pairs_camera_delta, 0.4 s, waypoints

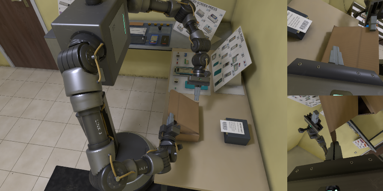R 137 104 996, 18 -73 66, -51 50 70, 2. L 289 16 1075, -9 99 5, -100 -9 -1, 0. Base. Camera 981, -5 -68 -73

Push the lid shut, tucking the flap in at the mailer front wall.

R: position x=+0 y=+1 z=+0 rotation rx=-0.1 ry=+0.0 rz=+0.1 grip=-2 | L: position x=-27 y=+48 z=-2 rotation rx=-0.1 ry=+0.1 rz=-0.2 | base forward=+0 left=+0 turn_left=+0.0
